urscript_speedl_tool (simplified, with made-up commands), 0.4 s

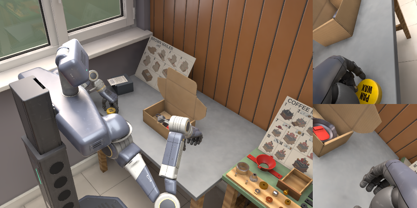R 145 994 990, 0 100 0, 56 0 83, 35, tips 15 22 124, 21 71 126, 4 72 126, -13 72 122, -27 75 109. L -261 1159 1437, -1 100 0, -94 -1 34, 40, tips 15 -10 125, 15 -87 126, 7 -43 74, -10 -40 66, -21 -39 59. Base. Camera 1175, 0 61 79, 100 -1 0

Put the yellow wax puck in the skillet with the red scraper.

right: speedl(in_tool([0.000, 0.000, 0.000, 0.00, 0.00, 0.00]), a=5)
right: rq_move(164)
right: set_thumb([0.000, 0.000, 0.000])
right: set_index([0.000, 0.000, 0.000])
right: set_middle([0.000, 0.000, 0.000])
right: set_ring([0.000, 0.000, 0.000])
right: set_little([0.000, 0.000, 0.000])
left: speedl(in_tool([0.000, 0.000, 0.000, 0.00, 0.00, 0.00]), a=5)
left: rq_move(171)
left: set_thumb([0.000, -0.011, 0.000])
left: set_index([0.000, 0.011, 0.000])
left: set_middle([0.000, 0.000, 0.000])
left: set_ring([0.000, 0.000, 0.000])
left: set_little([0.000, 0.000, 0.000])
set_base([0.000, 0.000, 0.000])
